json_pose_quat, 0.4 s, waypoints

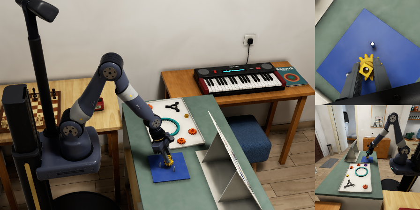R 496 -133 64, 33 -25 -91, -61 -79 -1, 21. Base. Camera 140 -1382 1378, 18 77 -61, 98 -21 3
{"arm": {"position": [0.496, -0.133, 0.064], "rotation": [0.065, 0.924, -0.318, 0.202], "gripper": 0.021}, "base": [0.000, 0.000, 0.000]}

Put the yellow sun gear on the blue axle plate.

{"arm": {"position": [0.496, -0.133, 0.055], "gripper": 0.000}}
